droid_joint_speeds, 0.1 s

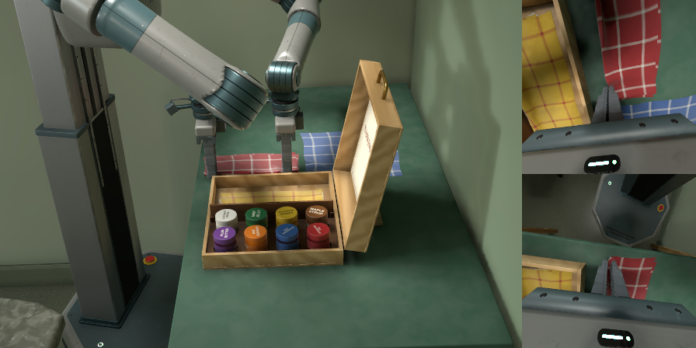R joints 65 18 -124 130 -136 78 -68, 277 -65 818, 0 0 -100, -23 97 0, 8. L joints 64 12 -103 98 61 -77 106, 469 -27 819, 0 0 -100, -23 97 0, 2. Torso joints 848. Base. Camera 811 -1515 1751, -23 82 -52, 97 24 -5

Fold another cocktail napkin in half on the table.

[0.01, 0.03, -0.01, 0.03, -0.01, 0.00, 0.00, 0.94, -0.01, -0.03, 0.01, -0.03, 0.03, 0.00, -0.01, 0.91, 0.000, 0.000, 0.000, 0.00]
